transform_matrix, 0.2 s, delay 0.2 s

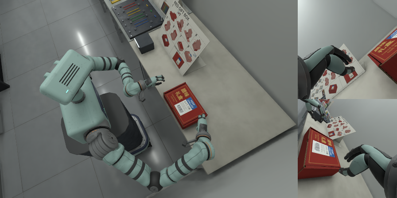R 527 -320 1013, 24 29 -93, 58 72 38, 30, tips 12 18 104, 18 61 105, 4 61 105. L 472 10 972, 72 1 -69, -69 -1 -72, 16, tips 13 -25 104, 18 -53 105, 4 -54 105. Base. Camera 281 -440 1859, 7 39 -92, 90 -42 -11
right matrix: -0.779 0.579 0.239 0.527 0.627 0.723 0.292 -0.320 -0.004 0.377 -0.926 1.013; gripper: 0.030; thumb: 0.012 0.018 0.104; index: 0.018 0.061 0.105; middle: 0.004 0.061 0.105
left matrix: 0.009 -0.690 0.724 0.472 -1.000 -0.006 0.007 0.010 0.000 -0.724 -0.690 0.972; gripper: 0.016; thumb: 0.013 -0.025 0.104; index: 0.018 -0.053 0.105; middle: 0.004 -0.054 0.105
base: 0.000 0.000 0.000

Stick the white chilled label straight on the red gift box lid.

right matrix: -0.778 0.583 0.234 0.528 0.628 0.724 0.287 -0.319 -0.002 0.370 -0.929 1.011; gripper: 0.031; thumb: 0.013 0.018 0.104
left matrix: 0.009 -0.690 0.724 0.473 -1.000 -0.007 0.006 0.010 0.000 -0.724 -0.690 0.971; thumb: 0.013 -0.024 0.105
